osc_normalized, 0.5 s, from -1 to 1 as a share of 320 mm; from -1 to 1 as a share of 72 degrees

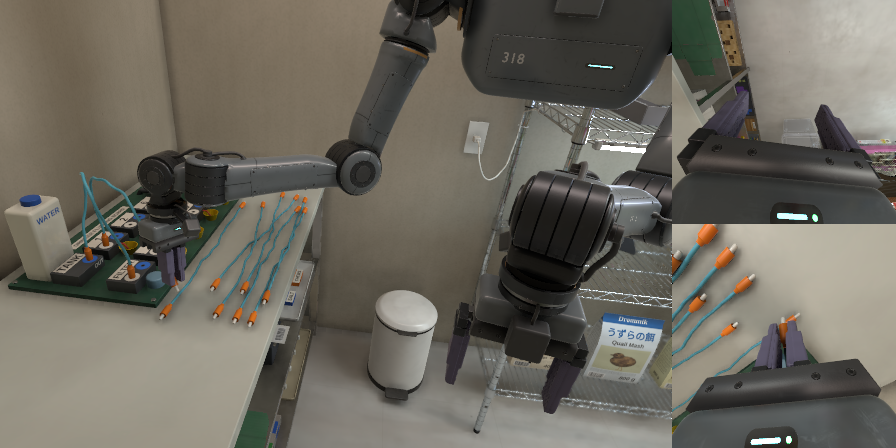R 371 -609 94, 12 3 -99, 96 -26 11, 12. L 534 -30 226, 0 0 -100, 0 100 0, 94. Base. Camera 905 -124 590, -84 -25 -48, -32 95 6

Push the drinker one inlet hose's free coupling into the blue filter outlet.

[-0.176, -0.295, 0.036, -0.452, 0.121, 0.158, 1.00, 0.000, 0.000, 0.000, 0.000, 0.000, 0.000, -1.00, 0.000, 0.000, 0.000]
